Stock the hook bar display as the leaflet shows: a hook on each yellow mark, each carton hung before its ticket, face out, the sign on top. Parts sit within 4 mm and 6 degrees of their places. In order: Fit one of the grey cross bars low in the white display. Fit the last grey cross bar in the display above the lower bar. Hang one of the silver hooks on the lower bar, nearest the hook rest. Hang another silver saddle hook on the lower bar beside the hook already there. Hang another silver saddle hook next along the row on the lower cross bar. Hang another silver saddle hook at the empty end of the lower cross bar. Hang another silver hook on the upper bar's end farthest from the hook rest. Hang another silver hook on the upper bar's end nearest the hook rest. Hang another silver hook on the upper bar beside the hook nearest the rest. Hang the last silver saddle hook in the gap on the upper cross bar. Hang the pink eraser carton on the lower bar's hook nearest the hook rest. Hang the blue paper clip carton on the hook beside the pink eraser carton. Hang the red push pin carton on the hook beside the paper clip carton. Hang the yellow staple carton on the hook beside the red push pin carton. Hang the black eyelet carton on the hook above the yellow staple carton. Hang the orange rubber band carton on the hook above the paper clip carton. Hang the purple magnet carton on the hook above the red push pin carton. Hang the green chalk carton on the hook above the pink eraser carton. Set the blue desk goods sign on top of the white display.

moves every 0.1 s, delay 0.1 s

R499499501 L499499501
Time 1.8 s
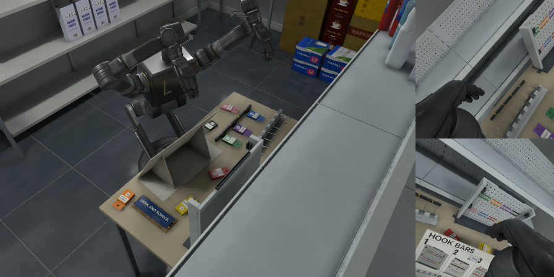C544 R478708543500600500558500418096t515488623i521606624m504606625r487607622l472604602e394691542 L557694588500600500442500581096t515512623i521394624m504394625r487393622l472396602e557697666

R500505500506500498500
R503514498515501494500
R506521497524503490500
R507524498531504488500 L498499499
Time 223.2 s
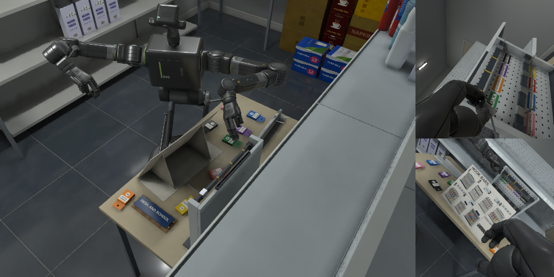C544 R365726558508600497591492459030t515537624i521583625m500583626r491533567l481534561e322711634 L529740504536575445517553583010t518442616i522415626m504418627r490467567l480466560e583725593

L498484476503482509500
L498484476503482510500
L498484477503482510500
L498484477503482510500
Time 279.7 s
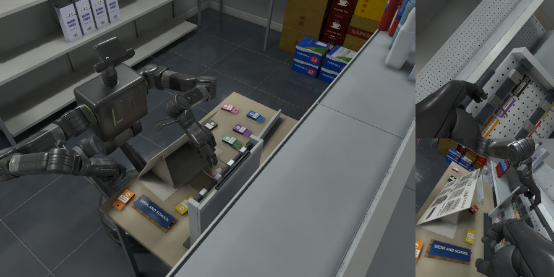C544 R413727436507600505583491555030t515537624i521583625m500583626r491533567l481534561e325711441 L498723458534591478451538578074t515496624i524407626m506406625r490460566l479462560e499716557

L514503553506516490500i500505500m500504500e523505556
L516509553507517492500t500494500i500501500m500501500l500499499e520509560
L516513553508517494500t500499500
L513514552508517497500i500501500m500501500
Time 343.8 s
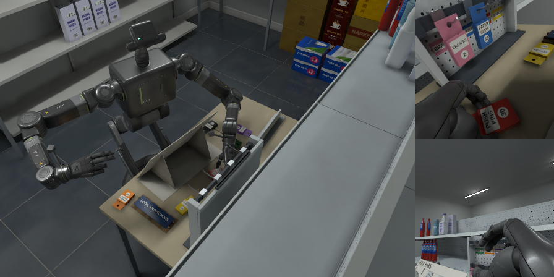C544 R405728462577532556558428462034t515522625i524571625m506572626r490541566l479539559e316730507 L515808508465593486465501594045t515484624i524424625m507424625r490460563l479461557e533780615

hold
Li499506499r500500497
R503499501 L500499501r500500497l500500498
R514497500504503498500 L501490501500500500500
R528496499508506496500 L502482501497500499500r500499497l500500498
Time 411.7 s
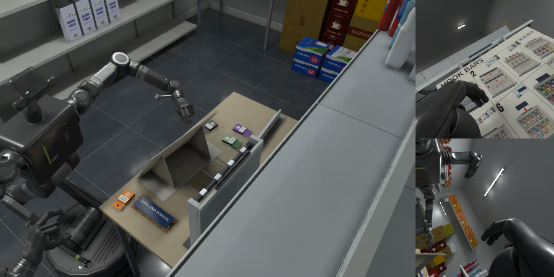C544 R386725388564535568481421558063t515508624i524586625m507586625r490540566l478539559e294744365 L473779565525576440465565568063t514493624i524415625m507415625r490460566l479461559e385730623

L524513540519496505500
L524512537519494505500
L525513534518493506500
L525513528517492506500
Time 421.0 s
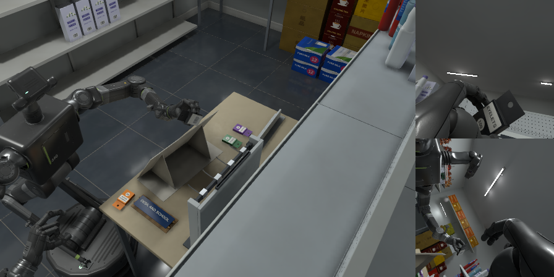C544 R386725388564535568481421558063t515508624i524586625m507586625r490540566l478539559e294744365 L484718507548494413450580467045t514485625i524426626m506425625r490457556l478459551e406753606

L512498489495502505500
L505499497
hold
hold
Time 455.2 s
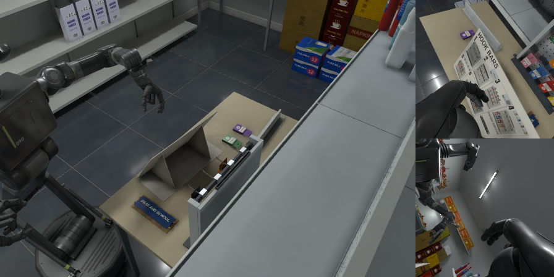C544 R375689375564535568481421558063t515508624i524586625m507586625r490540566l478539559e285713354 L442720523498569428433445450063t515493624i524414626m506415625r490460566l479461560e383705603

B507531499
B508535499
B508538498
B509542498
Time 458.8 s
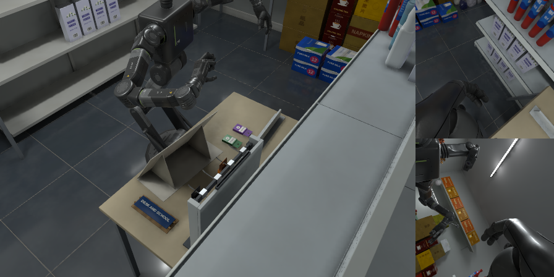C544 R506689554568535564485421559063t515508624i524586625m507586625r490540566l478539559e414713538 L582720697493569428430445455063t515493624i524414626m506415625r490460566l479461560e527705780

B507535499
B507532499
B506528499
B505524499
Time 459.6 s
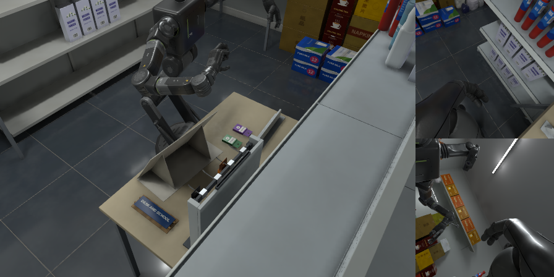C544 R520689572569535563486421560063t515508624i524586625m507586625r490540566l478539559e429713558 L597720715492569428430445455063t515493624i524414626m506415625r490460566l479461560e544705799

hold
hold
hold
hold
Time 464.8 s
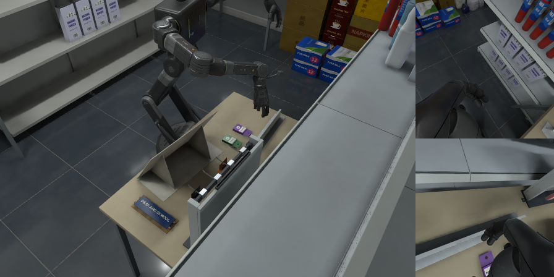C544 R571772584505594533507533406063t515508624i524586625m507586625r490540566l478539559e491697572 L598720716492569428430445455063t515493624i524414626m506415625r490460566l479461560e546705801

R486521500497514514500
R485521500496514514500
R484521500495515513500
R483521500495515513500e517512519
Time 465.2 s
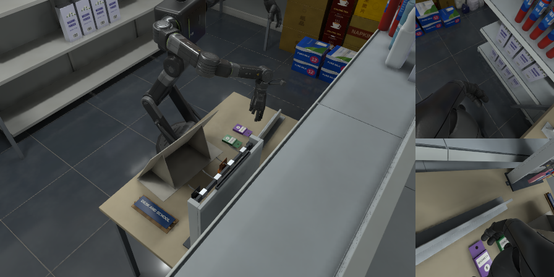C544 R565781584492595529482528406063t515508624i524586625m507586625r490540566l478539559e499702578 L598720716492569428430445455063t515493624i524414626m506415625r490460566l479461560e545705801

R481521500494515512500
R480520500493515512500
R478520500492515511500
R478519500492515510500
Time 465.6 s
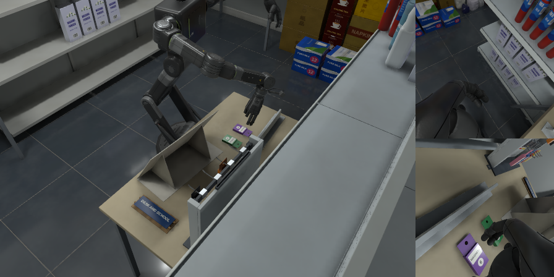C544 R558790585482595524459515410063t515508624i524586625m507586625r490540566l478539559e504707585 L598720716492569428430445455063t515493624i524414626m506415625r490460566l479461560e545705801

R479518500492513509500
R483514500493511507500
R490508500
R495503500498502501500
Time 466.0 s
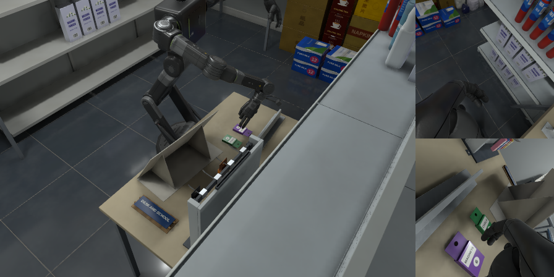C544 R550796584475595518443501418063t515508624i524586625m507586625r490540566l478539559e507714590 L598720716492569428430445455063t515493624i524414626m506415625r490460566l479461560e545705801

hold
R499499500500500500500
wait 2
R494509498500501500500
R490518497500502499500
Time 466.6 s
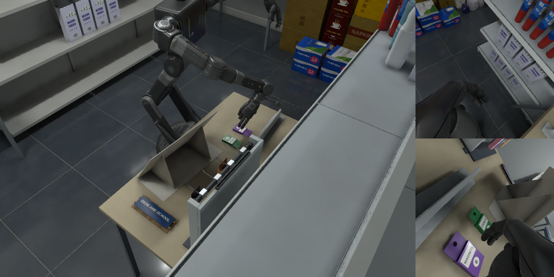C544 R550797585474595518443500418063t515508624i524586625m507586625r490540566l478539559e507715591 L598720716492569428430445455063t515493624i524414626m506415625r490460566l479461560e546705801

R489522497
R493520498
R497518499
R499515500500500500500
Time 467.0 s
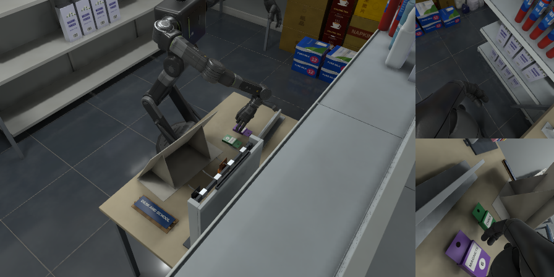C544 R547805584475595518441500419063t515508624i524586625m507586625r490540566l478539559e505719591 L598720716492569428430445455063t515493624i524414626m506415625r490460566l479461560e546705801

R499509500
hold
hold
hold
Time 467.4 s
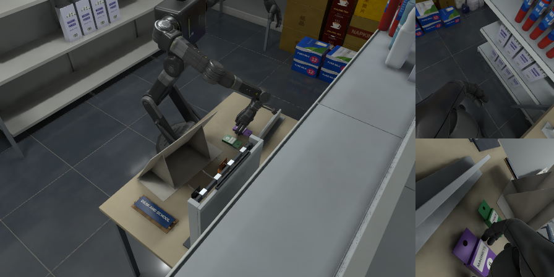C544 R547809584475595518441500419063t515508624i523586625m507586625r490540566l478539559e506722594 L598720716492569428430445455063t515493624i524414626m506415625r490460566l479461560e545705801

Rt500504500i501497500m500497500
Rt500506500i501495500m500495500
R499500500
Rt500505500i500495500m500495500
Rt500504500i500495500m500495500
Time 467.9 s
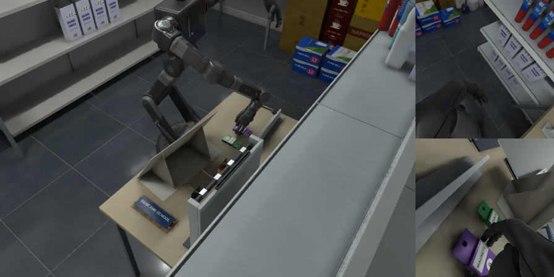C544 R547809583475595518441500419055t515513624i524583625m507581625r490540566l478539559e506722594 L598720716492569428430445455063t515493624i524414626m506415625r490460566l479461560e546705800

Rt500504500i500495500m500495500
Rt500504500i500495500m500495500
Rt500499500i500495500m500501500
Ri500495500
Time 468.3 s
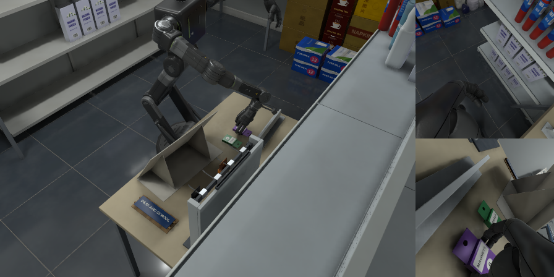C544 R547809583475595518441500419048t515515624i524580625m507577625r490540566l478539559e506722594 L598720716492569428430445455063t515493624i524414626m506415625r490460566l479461560e546705800

Ri500495500
Ri500495500
Rt500502500i500499500m500499500
Rt500507500i500498500m500497500r500500499
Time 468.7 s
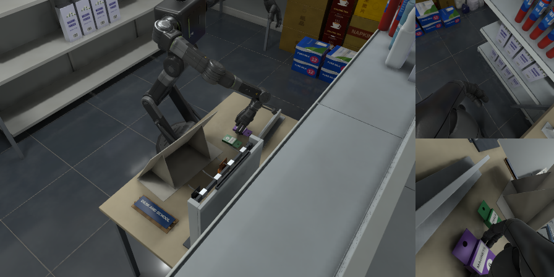C544 R547809583475595518441500419049t515514624i523577625m507579625r490540566l478539559e506722594 L598720716492569428430445455063t515493624i524414626m506415625r490460566l479461560e546705800

Rt501511499i500496499m499495499r500500497l501500497
Rt501512499i500494499m499495499
Rr500500497
Rt501511499i500492500m500494499r500500497l501500498
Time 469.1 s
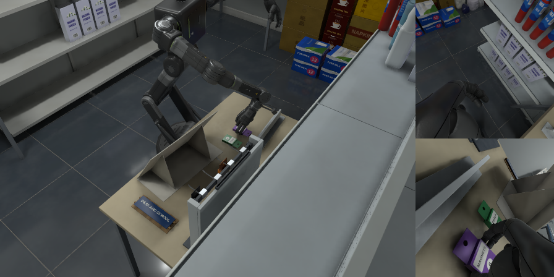C544 R547809583475595518441500419046t515517624i523577625m506577625r490540563l479539557e506722594 L598720716492569428430445455063t515493624i524414626m506415625r490460566l479461560e546705800

Rl501501498
Ri500492499r500500497l500500498
Rt500511498i500493499r500500497l500500498
R499495500
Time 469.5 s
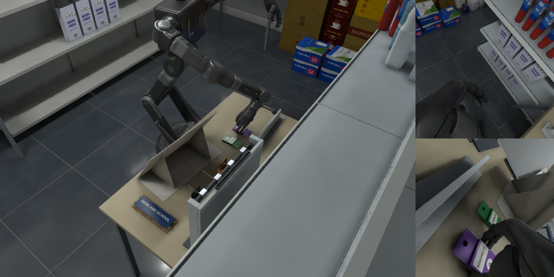C544 R547809583475595518441500419045t515516625i524576626m506577625r490540560l479540554e506722594 L598720716492569428430445455063t515493624i524414626m506415625r490460566l479461560e546705800

R499485498501500499500r500501497l500501498e498486490
R499478487501502495500
R497478473501504489500
R496480461501506484500r500501499l500501499
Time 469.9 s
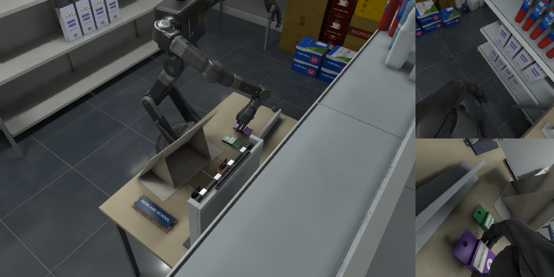C544 R547803581479596519440503420045t515516624i524576625m506577625r490540557l479541552e505718590 L598720716492569428430445455063t515493624i524414626m506415625r490460566l479461560e545705801

R495480456500506481500
R495480454500506481500
R494480455500506481500r499501499
R493479456499506481500e460482471
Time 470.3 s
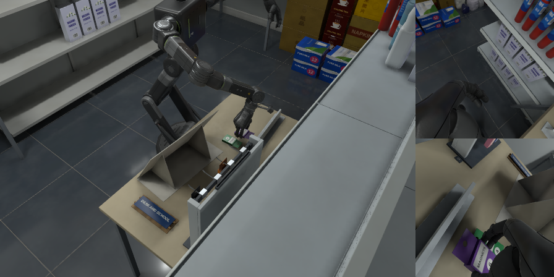C544 R546796563505598519436518425045t515516624i524576625m506577625r490541557l478541551e491710574 L598720716492569428430445455063t515493624i524414626m506415625r490460566l479461560e545705801

R491479456498506480500e457482473
R490478455497505480500e457485477
R488478456496505480500e455488480
R488476457495504481500
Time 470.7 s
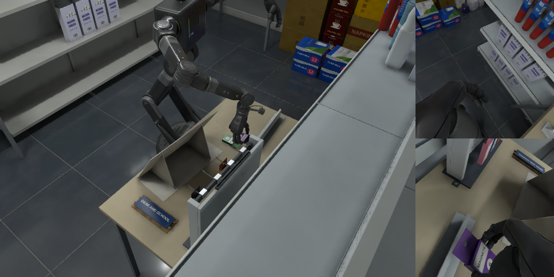C544 R544788546533593515438533429045t515516624i524576625m506577625r490542556l478542551e475704563 L598720716492569428430445455063t515493624i524414626m506415625r490460566l479461560e545705801

R485477457495504481500
R484475457494504481500
R482474457492505481500
R479475458491505482500
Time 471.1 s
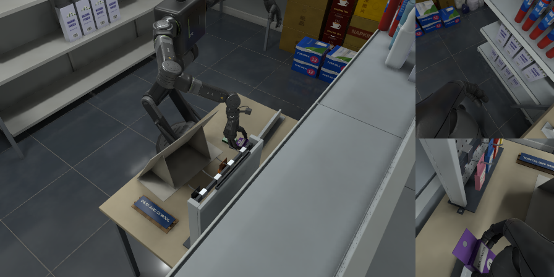C544 R540778528556583505444543429045t515516624i524576625m506577625r490542556l478542551e457701558 L598720716492569428430445455063t515493624i524414626m506415625r490460566l479461560e545705801

R477474458490504483500t502511499i499493499r500501500
R474473458489504484500e461494499
R473473459489505485500e464493501
R471473460488505486500
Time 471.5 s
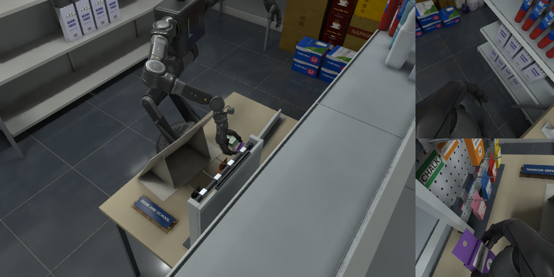C544 R531767511573567491450545426045t515516624i524576625m506576625r490542556l478542551e440699556 L597720716492569428430445455063t515493624i524414626m506415625r490460566l479461560e545705801

R470475462487505488500
R471477465487504491500
R474481471489504494500
R477485475491504496500
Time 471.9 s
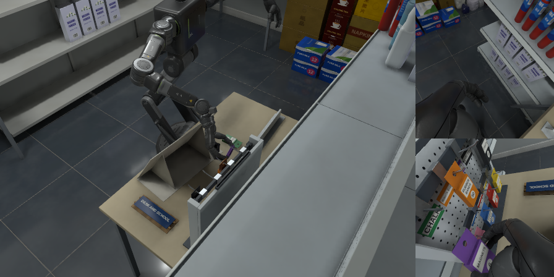C544 R520757495581553476451540422045t515516624i524576625m506576625r490543556l478542551e428698558 L597720716492569428430445455063t515493624i524414626m506415625r490460566l479461560e545705801

R479488478492504498500
R479488477491503499500
R476486474490504500500
R471487469489504502500
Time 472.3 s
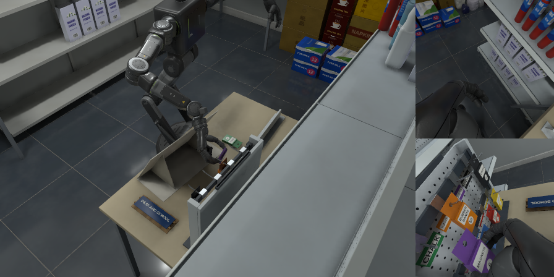C544 R511752485581547466449531420045t515516624i524576625m506576625r490543556l478542551e423698559 L597720716492569428430445455063t515493624i524414626m506415625r490460566l479461560e545705801

R468487464488504504500
R465489458488505507500
R467491457489504509500
R471494460491503511500e509499497
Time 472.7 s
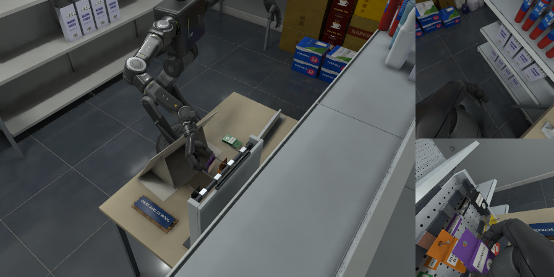C544 R498748470576546454442515420045t515516624i524576625m506576625r490543556l478542551e420698560 L597720716492569428430445455063t515493624i524414626m506415625r490460566l479461560e545705801

R477496466493502511500
R485497476495502508500
R493499489
hold
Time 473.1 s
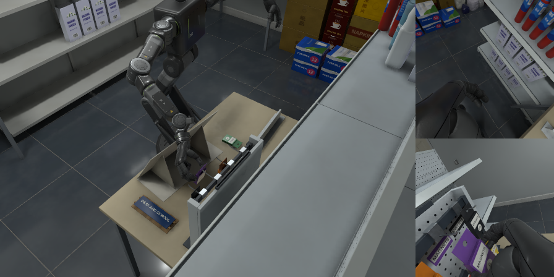C544 R489747457569551449440501420045t515516624i524576625m506576625r490543556l478542551e424698559 L597720715492569428430445455063t515493624i524414626m506415625r490460566l479461560e546705801

hold
Rt500512498
hold
hold
R501499501
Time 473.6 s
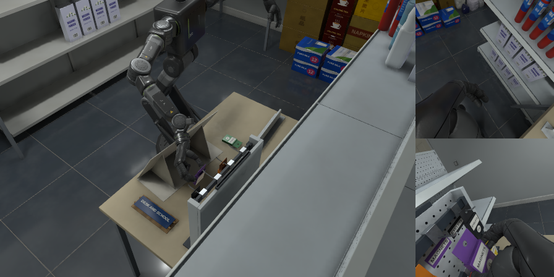C544 R489747457568551448439501421045t515516624i524576625m506576625r490543556l478542551e425698559 L597720716492569428430445455063t515493624i524414626m506415625r490460566l479461560e546705800

R502499501
hold
hold
hold
R493496500499501500500
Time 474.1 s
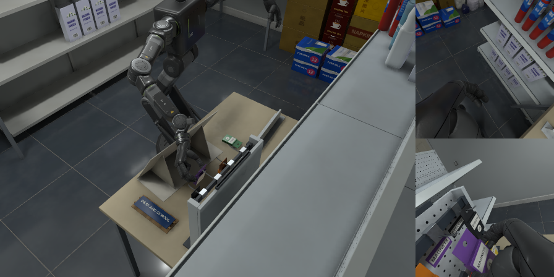C544 R490747457568551448439501421045t515516624i524576625m506576625r490543556l478542551e425698558 L597720715492569428430445455063t515493624i524414626m506415625r490460566l479461560e546705800

R487494499498502500500
R491488497
R502485495
R509487494
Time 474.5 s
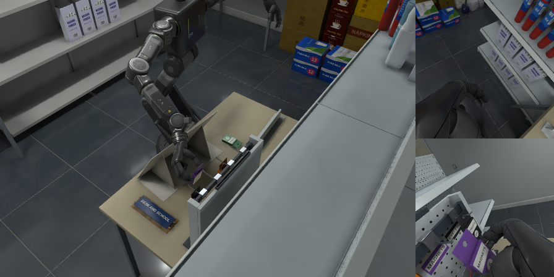C544 R487745456567550446438499422045t515516624i524576625m506576625r490543556l478542551e423698559 L597720715492569428430445455063t515493624i524414626m506415625r490460566l479461560e546705800

R511494494
R510500494
R509502494
R508503494
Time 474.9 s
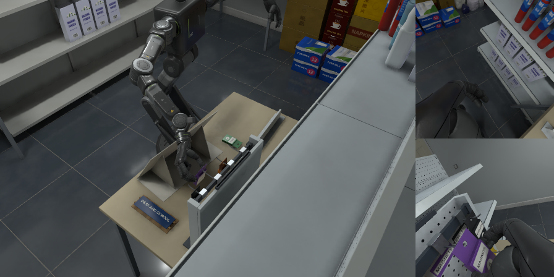C544 R490743453567550446438499422045t515516624i524576625m506576625r490543556l478542551e427698558 L597720716492569428430445455063t515493624i524414626m506415625r490460566l479461560e546705801

R510503494
R512503492
R513502491
R512502492
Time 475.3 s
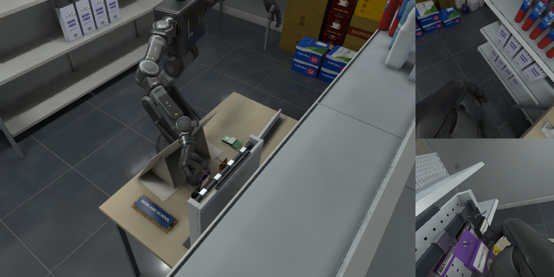C544 R494745450568550446438499422045t515516624i524576625m506576625r490543556l478542551e434700557 L597720716492569428430445455063t515493624i524414626m506415625r490460566l479461560e546705801

R509502495
R505501498
hold
hold
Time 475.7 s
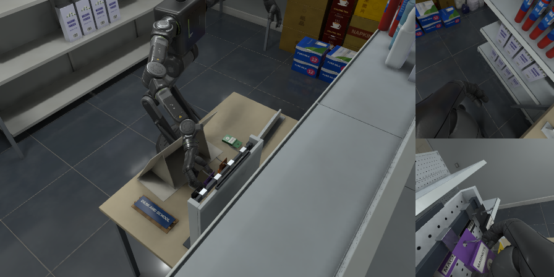C544 R498746448567551446438499422045t515516624i524576625m506576625r490543556l478542551e441701557 L597720715492569428430445455063t515493624i524414626m506415625r490460566l479461560e546705801

hold
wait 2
R499498500
Rt502512499i499493499m501495499
hold
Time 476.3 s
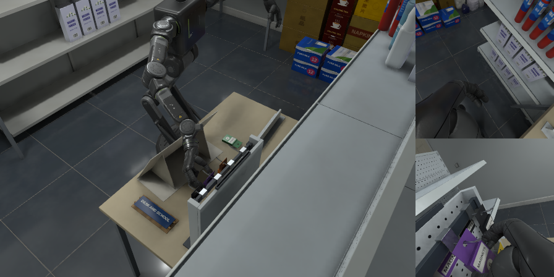C544 R497746448567551446438499422045t515516624i524576625m506576625r490543556l478542551e441701557 L597720715492569428430445455063t515493624i524414626m506415625r490460566l479461560e546705801

hold
R499498502499500499500
R500497502
R500498502499500499500
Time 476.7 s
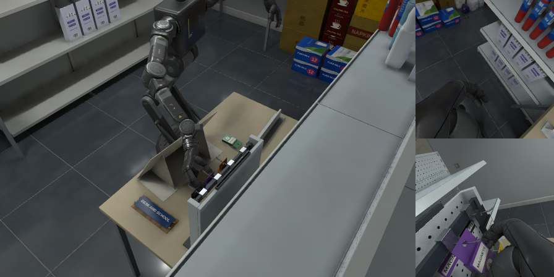C544 R497746448568550446438499422045t515516625i523576625m507576625r490543556l478542551e440701557 L597720715492569428430445455063t515493624i524414626m506415625r490460566l479461560e546705801

R501499502499500498500
hold
hold
hold
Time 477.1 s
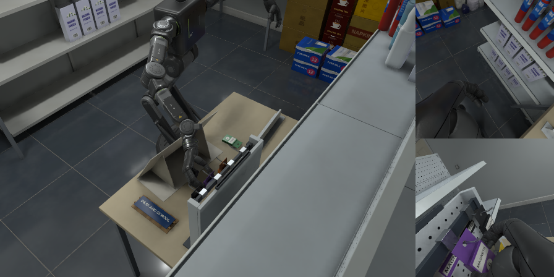C544 R498746448569548445438500422045t515516625i523576625m507576625r490543556l478542551e440702557 L597720715492569428430445455063t515493624i524414626m506415625r490460566l479461560e546705801

Rt501509499i499495499m499497499
Rt500503500i500498500m500499500
Rt500499500i500501500m500501500
Rt500499500i500501500m501501500
Rt500498500i500502500m500502500
Rt500498500i500502500m500503500
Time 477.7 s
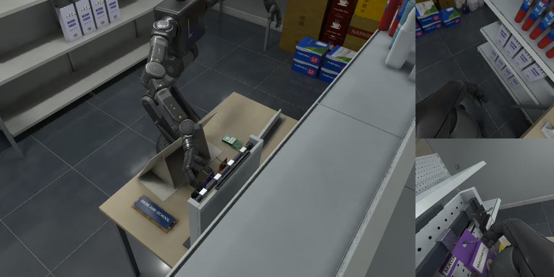C544 R497746448569548445438500422049t515514625i523578625m507578625r490543556l478542551e440702557 L597720715492569428430445455063t515493624i524414626m506415625r490460566l479461560e546705801

Rt500495500i500505500m500505500r500499501l500499501
Rt500494500i500507500m500507500r500499504l500499504
Rm499505500l500499503
Rm499503500r500499507l501499506
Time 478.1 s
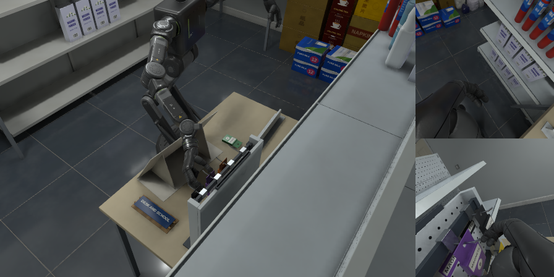C544 R497746448569548445438500422060t515509625i523584626m507584625r490541559l478541554e440702557 L597720716492569428430445455063t515493624i524414626m506415625r490460566l479461560e546705801

Rl501499504
Rr500499505l501499504
Rr500500502
hold
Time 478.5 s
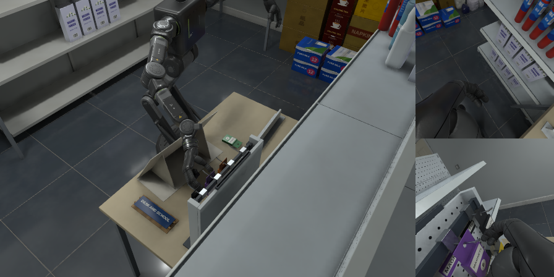C544 R498746448569548445438500422063t515507625i523585625m506586625r490540565l479539559e440702557 L597720715492569428430445455063t515493624i524414626m506415625r490460566l479461560e546705801

Rr500500501
hold
hold
hold
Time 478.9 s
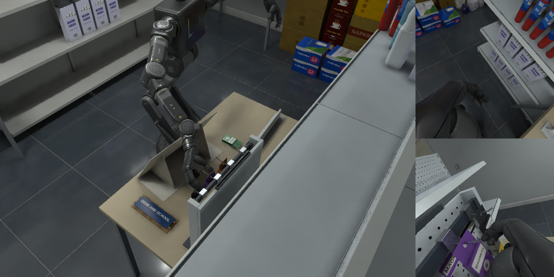C544 R497746448569548445438500422063t515507625i523585625m506586625r490540566l479539559e440702557 L597720715492569428430445455063t515493624i524414626m506415625r490460566l479461560e546705801

hold
R490492509
R480486518501500501500
R476486529505498502500
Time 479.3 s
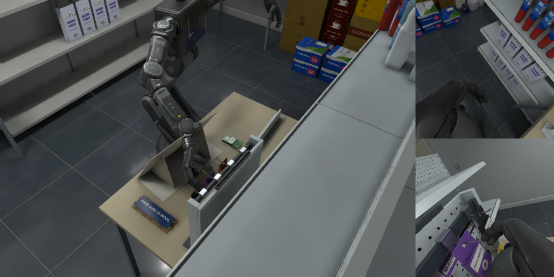C544 R495744450568548445438499422063t515507625i523585625m506586625r490540566l479539559e437701557 L598720715492569428430445455063t515493624i524414626m506415625r490460566l479461560e545705800

R482493539509496503500
R495503548514495505500
R508511552516495508500
R520517552516494511500
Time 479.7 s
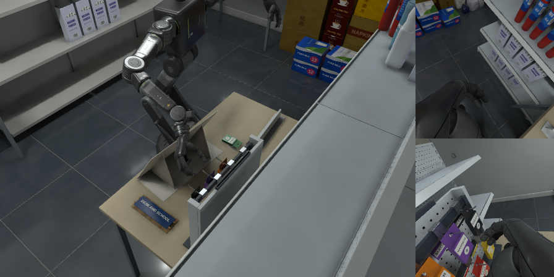C544 R490743466568558455441507420063t515507625i523585625m506586625r490540566l479539559e419696560 L597720716492569428430445455063t515493624i524414626m506415625r490460566l479461560e546705800

R527519550514495513500
R533521547513495513500
R537522545512496514500e526498492
R538522542510496514500e533499492
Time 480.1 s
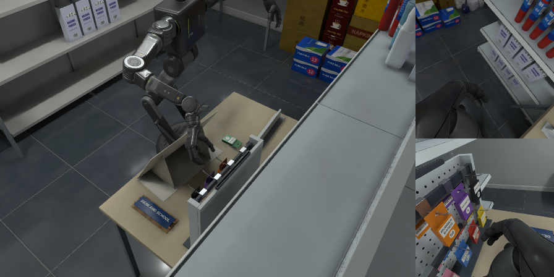C544 R500752485559576472444513418063t515507625i523585625m506586625r490540566l479539559e419696560 L597720716492569428430445455063t515493624i524414626m506415625r490460566l479461560e546705801

R539522542509496514500e538499492
R537524542509496515500
R537524542509497516500
R535525542508497516500
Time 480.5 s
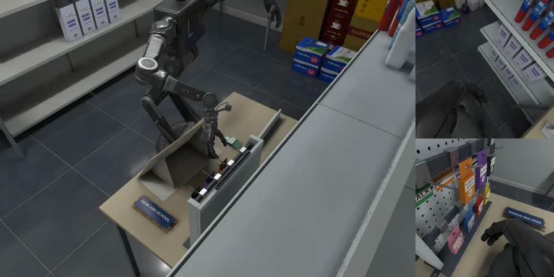C544 R514762502543589485446512417063t515507625i523585625m506586625r490540566l479539559e433696557 L597720716492569428430445455063t515493624i524414626m506415625r490460566l479461560e545705801

R533526544508497516500
R530526545508498516500
R527527546508499516500e551508508
R523528548508499517500e552509511
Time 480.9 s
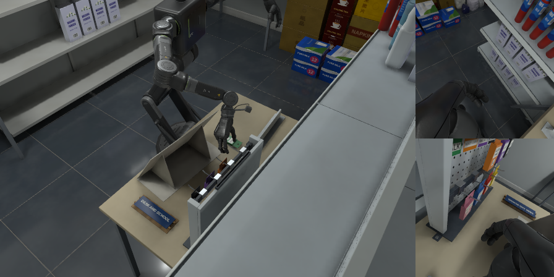C544 R527773520523597497446510416063t515507625i523585625m506586625r490540566l479539559e453699557 L598720716492569428430445455063t515493624i524414626m506415625r490460566l479461560e546705801

R519528549508499517500e550510515
R514529551508500517500
R510528551508501517500
R504529552507501518500
